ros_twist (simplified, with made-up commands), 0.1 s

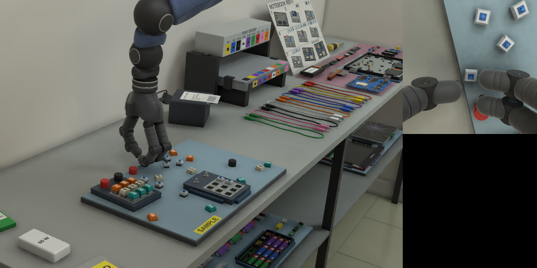R 812 108 39, 1 -1 -100, -96 28 -1, 15, tips 0 -20 159, 15 18 160, -15 18 160. Base. Camera 38 1236 654, 44 -82 -37, -86 -50 7

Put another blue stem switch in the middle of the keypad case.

twist: {linear: {x: 0.000, y: 0.000, z: 0.000}, angular: {x: 0.00, y: 0.00, z: 0.00}}
gripper: {position: 0.015}
thumb: {thumb_x: 0.000, thumb_y: 0.000, thumb_z: 0.000}
index: {index_x: 0.000, index_y: 0.000, index_z: 0.000}
middle: {middle_x: 0.000, middle_y: 0.000, middle_z: 0.000}
cmd_vel: {linear: {x: 0.000, y: 0.000}, angular: {z: 0.00}}
